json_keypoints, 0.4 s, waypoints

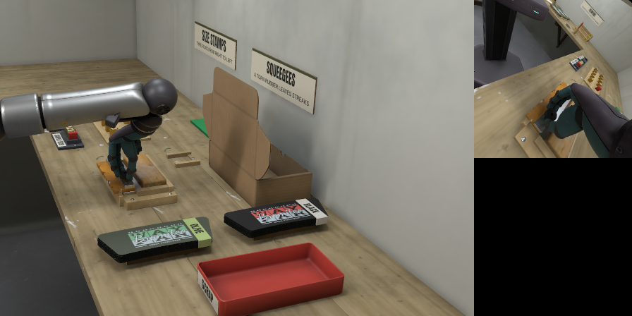R 617 -66 65, 0 0 -100, -61 79 0, 19, tips 15 29 124, 24 62 125, 7 64 125, -10 42 56, -22 42 51. Base. Camera 685 -1385 631, 14 92 -37, 99 -13 4
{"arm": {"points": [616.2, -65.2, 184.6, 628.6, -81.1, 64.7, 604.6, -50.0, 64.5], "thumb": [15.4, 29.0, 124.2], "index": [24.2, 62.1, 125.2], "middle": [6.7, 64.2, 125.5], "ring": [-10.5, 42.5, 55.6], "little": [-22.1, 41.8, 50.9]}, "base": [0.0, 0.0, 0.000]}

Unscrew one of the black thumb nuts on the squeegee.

{"arm": {"points": [616.3, -65.6, 184.9, 617.3, -90.8, 65.1, 616.6, -42.5, 64.7], "thumb": [15.4, 24.4, 124.4], "index": [24.3, 66.5, 125.4], "middle": [6.8, 68.6, 125.8], "ring": [-10.7, 42.8, 55.3], "little": [-21.5, 41.3, 51.4]}, "base": [-0.1, 0.0, 0.000]}
